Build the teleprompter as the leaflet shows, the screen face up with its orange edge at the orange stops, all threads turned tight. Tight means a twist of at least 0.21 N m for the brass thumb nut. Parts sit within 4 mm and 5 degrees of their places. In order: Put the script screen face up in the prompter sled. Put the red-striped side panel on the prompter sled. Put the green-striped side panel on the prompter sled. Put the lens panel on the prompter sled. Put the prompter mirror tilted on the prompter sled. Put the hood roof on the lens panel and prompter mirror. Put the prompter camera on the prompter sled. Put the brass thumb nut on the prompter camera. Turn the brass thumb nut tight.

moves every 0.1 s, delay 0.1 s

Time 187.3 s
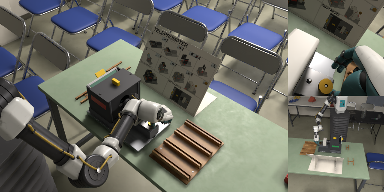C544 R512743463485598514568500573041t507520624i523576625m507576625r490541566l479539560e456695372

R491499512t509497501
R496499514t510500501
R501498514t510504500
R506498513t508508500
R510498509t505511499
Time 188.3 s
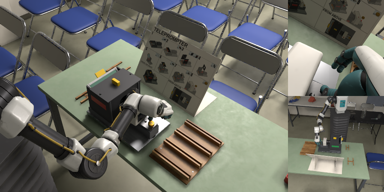C544 R514742469485598515568500573039t526523623i523576625m507576625r490541566l479539560e455696380

R498501484t488495501
R491501486t489490501
R487501490t490485502
R484500496t495483502
R485500501t500485502
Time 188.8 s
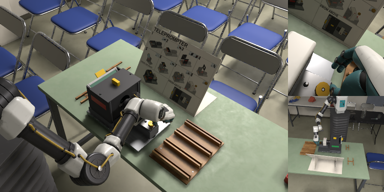C544 R514742463485598514568500573035t509527623i523576625m507576625r490541566l479539560e456694373

R487499507t505489501
R491499511t508494501
R495499509t507499500
Rt506503500
Rt504505500
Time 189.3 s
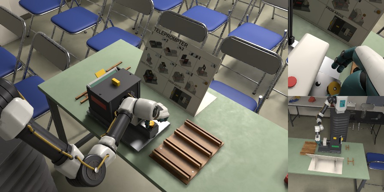C544 R509743466485598514568500573052t513509625i523576625m507576625r490541566l479539560e453697375

Rt503506500
Rt502507500
Rt501508500
R500498504t500508500
R502498508t500509500
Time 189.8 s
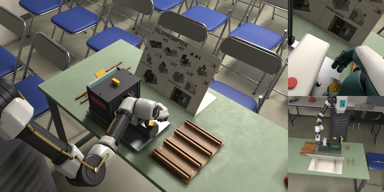C544 R509743466485598514568500573050t516512625i523576625m507576625r490541566l479539560e453697375

R506498511t500510499
R510498510t499511499
R513498506t497512499
R514499500t494512499
R513499493t492508499
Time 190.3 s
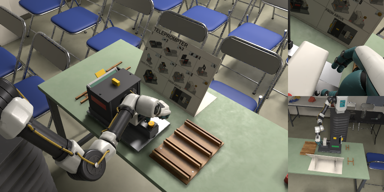C544 R511743470484598515568500573045t522517625i523576625m507576625r490541566l479539560e453697380

R510500488t490503499
R504500485t491497500
R498500485t493494500
R492499488t496492500
R488498491t499491501
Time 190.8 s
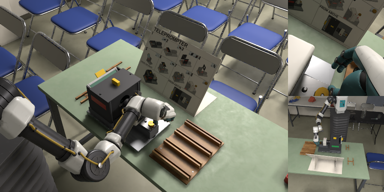C544 R516743465485598514568500573035t511527623i523576625m507576625r490541566l479539560e456695377

R486499496t501490501
R486499500t504491501
R488498506t506494501
R489499510t509496501
R494498514t509499501
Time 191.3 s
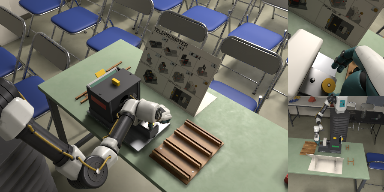C544 R511743463485598514568500573047t508514623i523576625m507576625r490541566l479539560e455695372

R499499515t509503501
R504498513t507506501
R509498510t504509500
R512498506t501511500
R514498501t498512499
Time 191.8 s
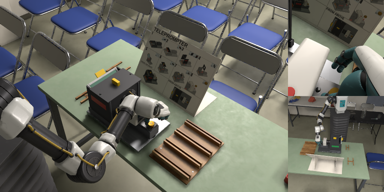C544 R510743468484598514568500573053t521509625i523576625m507576625r490541566l479539560e453698379

R513498495t495512499
R511499489t493508499
R506500486t491502500
R500500484t489497501
R493500485t487493501
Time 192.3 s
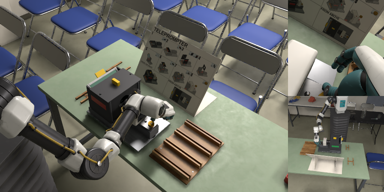C544 R515742467485598515569500573034t524528623i523576625m507576625r490541566l479539560e456695379

R489501488t488488501
R485501493t492483502
R484500499t498482502
R483499500t502486501
R483499498t506491501
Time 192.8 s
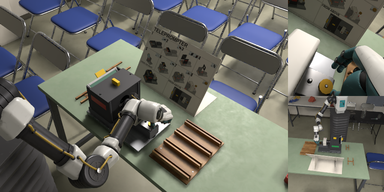C544 R512743463485598514568500573043t506518624i523576625m507576625r490541566l479539560e455695372

R486499495499498499500t506499501
R493499497499495498500t505505500
R498498498498490497500t504506500
R499498500498485495500t502505500
R499498500497482494500
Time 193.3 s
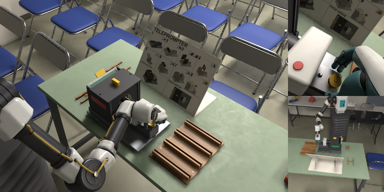C544 R507743462486598512564499577047t514515624i523576625m507576625r490541566l479539560e454695369

R499498500497481494500
R499497500497481494500
R498498499497482494500
R498498499497482494500
R498498499497484494500
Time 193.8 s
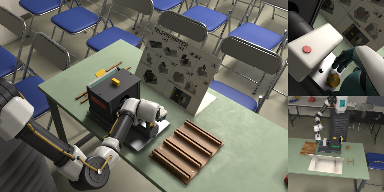C544 R507743461494600504538499593044t515517625i523576625m507576625r490541566l479539560e457693370

R499498500498487495500
R499498500498491497500
hold
R499498500500498499500
hold
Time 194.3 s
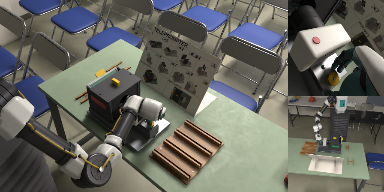C544 R507742461500600500519500598044t515517625i523576625m507576625r490541566l479539560e459692371

hold
hold
R499499500500503501500
R499499500501507502500
R500499500502511504500
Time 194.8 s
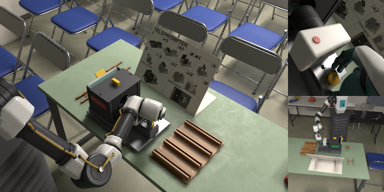C544 R507743461499600500521500598044t515517625i523576625m507576625r490541566l479539560e458692371

R500498500502514505500
R501498500503517506500
R500498500503518506500
R501499499503518506500
R500499499503517506500
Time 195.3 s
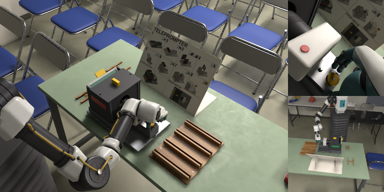C544 R507742461491599506545499589044t515517625i523576625m507576625r490541566l479539560e457693369

R501499499503517505500
R500499499503516505500
R500499499502513504500
R500499501501510504500
R503498506501506502500
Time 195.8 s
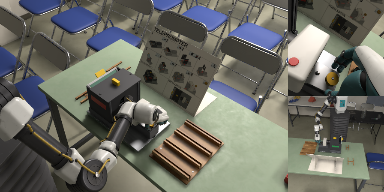C544 R508743460485598513566499575044t515517625i523576625m507576625r490541566l479539560e455694367

R505498512
R503498514
R499498514
R499498513
R502499513t501506499
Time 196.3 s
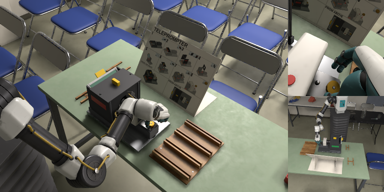C544 R509743465484598514568500573050t514512625i523576625m507576625r490541566l479539560e454696373

R507498512t502509499
R510498509t501512499
R513497504t499514499
R514498498t495514499
R513499492t492511498
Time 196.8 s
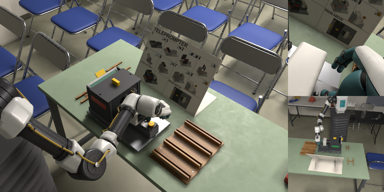C544 R512742470484598515569500573044t523517624i523576625m507576625r490541566l479539560e454697380

R509500487t490505499
R503500485t490499500
R496500485t492495501
R490499488t495492501
R487498492t499490501
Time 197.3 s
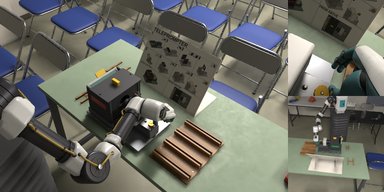C544 R515743464485598515569500573034t510528623i523576625m507576625r490541566l479539560e456695376

R486498498t502489502
R486498503t504489502
R487499508t507492502
R490499511t509495501
R496498514t510500500
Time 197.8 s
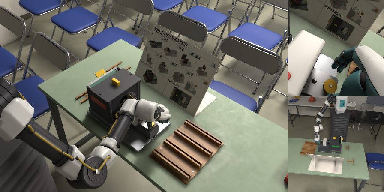C544 R510743464485598514568500573050t509512624i523576625m507576625r490541566l479539560e455696372

R501498514t508503500
R506498512t505506500
R510499508t502508500
R512498503t499510500
R513498498t496510499
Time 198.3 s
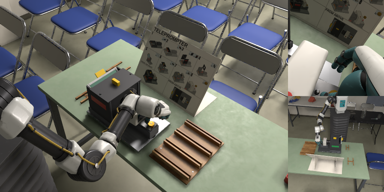C544 R511743469484598515569500573051t523511625i523576625m507576625r490541566l479539560e453697379

R512499492t494510499
R509500487t492506499
R504500484t490501500
R498500484t488496501
R493500485t485491501
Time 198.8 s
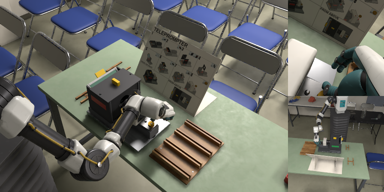C544 R515742467484598516569499573032t526529622i523576625m507576625r490541566l479539560e456695378

R489500487t483486502
R485502492t484481502
R484504495t486475503
R482505494t489470503
R480505490498499501500t493464503
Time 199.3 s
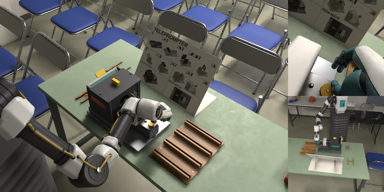C544 R511741465486598516569498573023t510539619i523576625m507576625r490541566l479539560e456695373

R483506488497496500500t496459503
R487507489497493499500t498456503
R494509494497488497500t505472501
R499500501498484495500t509507502
R500498501497482494500t509519502
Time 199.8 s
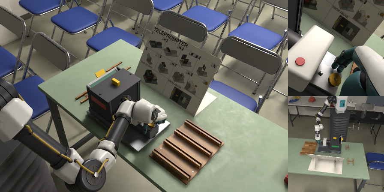C544 R506743461487599511560499580066t508496623i523576625m507576625r490541566l479539560e455695368

R499498501497481493500t505519501
R498497500497481493500
R498497499497481493500
R498498499497483494500t501502500
R499498499497485495500
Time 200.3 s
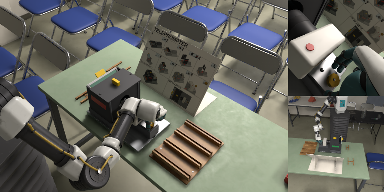C544 R507742461496600503533499595045t515516625i523576625m507576625r490541566l479539560e457693370

R499498500498489497500
R499498500499493498500
hold
hold
hold
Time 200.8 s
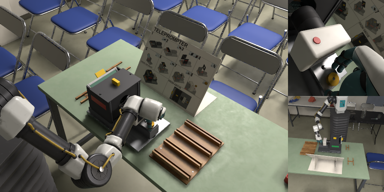C544 R507742461500600500519500598044t515517625i523576625m507576625r490541566l479539560e459692371

Rt502516500i498493501m497491501
Rt503527497i499485498m497484495
Rt504533491i499484497m498484495
Rt505535485i499484495m500485493
Rt504536483i499484495m501486493
Rt504536481i499484495
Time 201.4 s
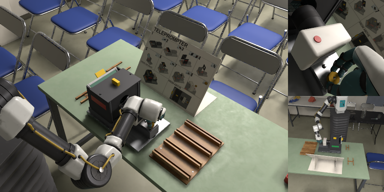C544 R507743460499600500520500598018t518533624i523567625m503564623r490541566l479539560e459692370

Rt503536480m502486493
Ri498485495
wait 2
R498497503500507500500
R498497503500516500500
R498497503500526500500
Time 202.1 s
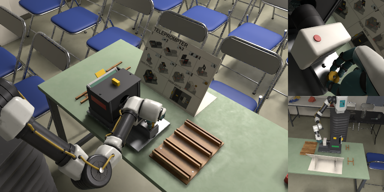C544 R507743460500600500522500598017t518534623i524567625m504564622r490541566l479539560e458692370

R499497503500532500500
R499497503500535500500
R500497503500536499500
R501497503500536499500
R501497502500536499500
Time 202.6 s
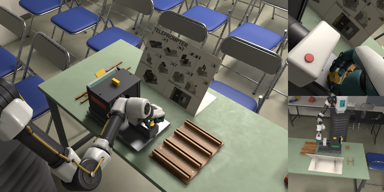C544 R506743460499600500565500576017t513534623i525566624m504566623r490541566l479539560e449700373

R502497502499537500500
R502497502499536500500
R501497502499532500500
R501497501500526499500
R501496501500516499500
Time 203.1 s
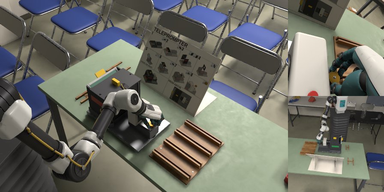C544 R506743460499600500595501531015t507535622i525565624m505565623r490541566l479539560e439706386

hold
hold
hold
Rt504492500i501509499m501509499
Rt502477501i499508499m502508498
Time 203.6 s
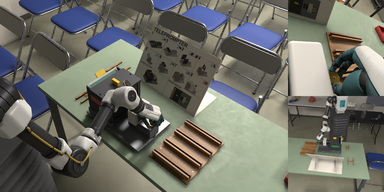C544 R506743460499600501598500518014t505536622i525564624m505565622r490541566l479539560e437707389

Rt501476501i498508499m502508498
Rt499482500i500510499m501511500
Rt501494500i499506501m499507503
Rt502503501i498502502m498502503
Rt503505502i497498502m498498503
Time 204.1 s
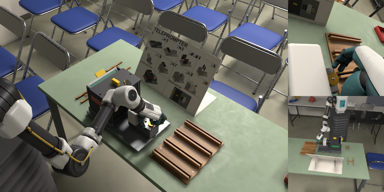C544 R507742461500600500598500517051t507512622i524578623m506578621r490541566l479539560e438707390

Rt502505501i498498501m499498502
hold
Rt501501500
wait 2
R499499500500496500500t505500500i502500500m502500500
R499499500500492500500
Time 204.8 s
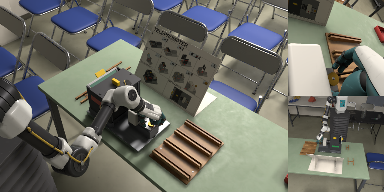C544 R507742461500600500598500517044t510517624i521576625m504577625r490541566l479539560e438707390

R499498500500486500500
R499498500500482500500
R499498500500479500500
R499499500500478500500
R499498500500478500500
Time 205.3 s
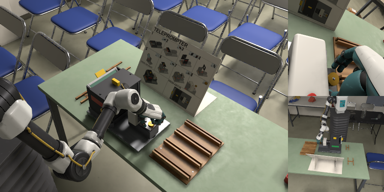C544 R507742461500600500592500539044t515518624i523576625m506577625r490541566l479539560e441706384

R499499500500479500500
R499498500501479500500
R499499500501479500500
R499498500501478500500
R499498500500478500500
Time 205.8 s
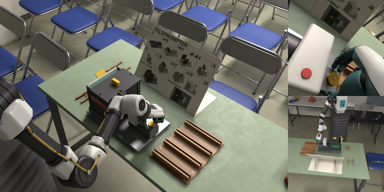C544 R507742461500600500573500568044t515518624i523576625m506577625r490541566l479539560e447702376

R499498500500479500500
R499498500500479500500
R499499500500479500500
R499498500500479500500
R499499500501480500500
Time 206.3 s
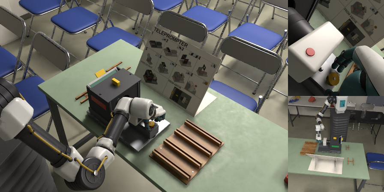C544 R507742461500600500545500590044t515518624i523576625m506577625r490541566l479539560e454696371

R499498500501482500500
R499498501500487500500
R499498501500492500500
R499499500500496500500
hold
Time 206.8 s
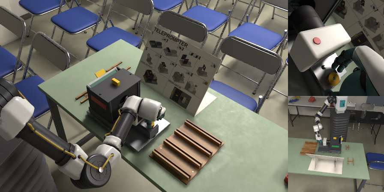C544 R507742461500600500520500598044t515518624i523576625m506577625r490541566l479539560e458692371

hold
hold
Rt500504500i500496500m500496500
hold
Rt500504500i500496500m500496500
Rt500503500i500496500m500496500
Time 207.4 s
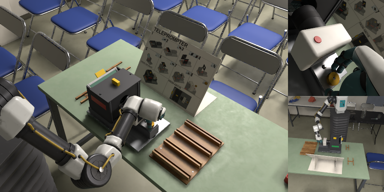C544 R507743460500600500519500598039t515520624i523573625m506574625r490541566l479539560e458692371

Rt500503500m500496500
Ri500496500m500496500
Rt500503500i500497500m500496500
R499498501t500503500i500497500m500496500
Rt500503500i500497500m500496500
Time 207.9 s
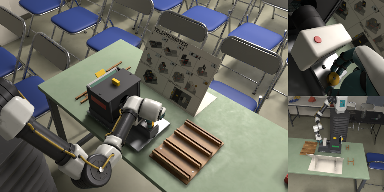C544 R507743460500600500519500598029t515524624i523568625m506568625r490541566l479539560e458692371

Rt500503500i500497500m500496500
Rt500503500i500497500m500496500
Rt500501500i500496500m500501500
Rt499500500i500501500m500499500
Rt501514496i499495498m500493497r500500499l500500499
Rt503528490i498488496m499485494r500500497l501500497
Rt503528490i498487496
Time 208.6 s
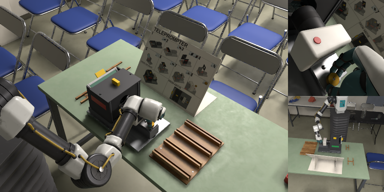C544 R507743461500600500519500598021t515528624i523564625m507564625r490541565l478539559e458692371

Rr500500497l501501497
Rt503528490i498487496m500486494r499500497l501501497
Rt503530488i498486495m500485493
Rr500500497l500500498
Rt504530488i498485495l500500498
Rm498484493r500501497l500500498
